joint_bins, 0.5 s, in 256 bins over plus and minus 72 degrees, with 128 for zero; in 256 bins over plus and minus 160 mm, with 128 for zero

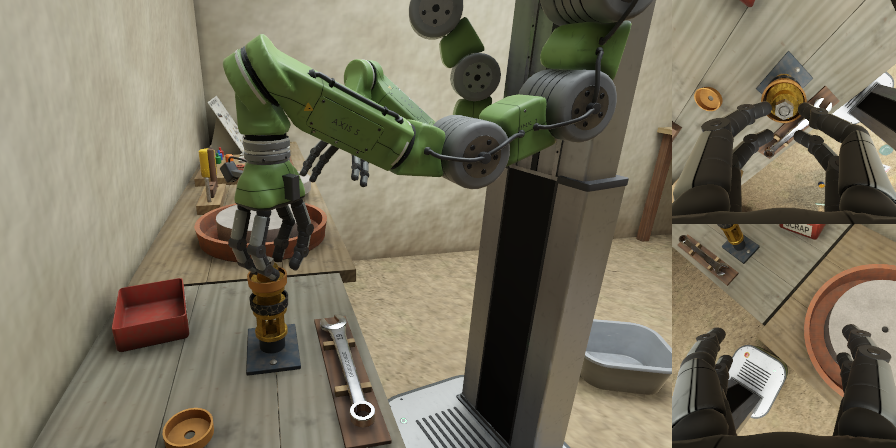R joints 32 -35 22 144 156 146 170, 328 -192 185, 46 35 -82, 50 -86 -9, 126, tips 18 -74 147, 18 74 147, -18 74 147, -18 -74 147. L joints -7 8 49 60 108 161 145, 550 140 159, 0 0 -100, -86 -50 0, 29, tips 18 23 146, 18 -22 147, -18 -20 146, -18 20 146. Torso joints 743. Base. Camera 670 680 425, -35 -87 -36, -93 37 -1

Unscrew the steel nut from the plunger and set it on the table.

128 133 120 132 126 131 127 255 128 128 128 128 128 128 128 128 128 128 128 128 128 128 145 101 151 101 49 56 128 128 128 128 128 128 128 128 128 128 128 128 129 128 128 128
